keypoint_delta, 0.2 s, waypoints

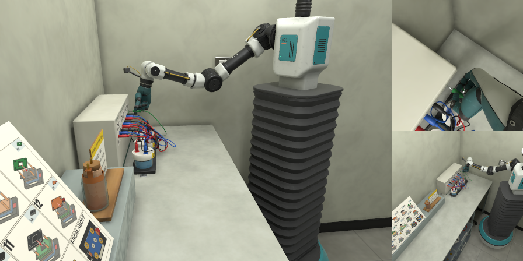R -290 366 1317, -13 71 -69, -25 65 72, 0, tips 21 35 106, 19 55 108, 6 45 63, -11 43 55, -23 42 51. Base. Camera 512, 0 33 95, 100 0 0

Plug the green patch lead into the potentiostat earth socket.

R496500500500503503502498497t499510496i502490494m500500500r500500500l500500500 B500500500
